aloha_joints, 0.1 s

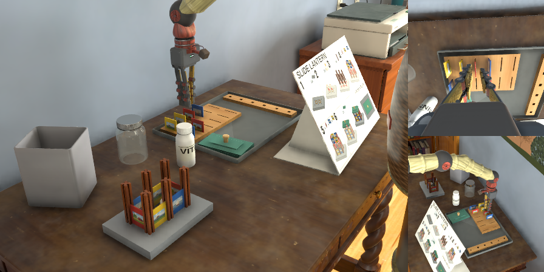R joints 16 71 16 40 0 53 6, 796 -219 90, -1 1 -100, -38 -93 0, 20. Torso joints 399. Base. Camera 350 1041 629, 27 -85 -45, -96 -28 -3
[0.281, 1.245, 0.281, 0.693, 0.007, 0.929, 0.102, 0.15, 0.399, 0.000, 0.000, 0.000]

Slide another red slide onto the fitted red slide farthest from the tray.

[0.280, 1.251, 0.284, 0.691, 0.005, 0.915, 0.104, 0.15, 0.399, 0.000, 0.000, 0.000]
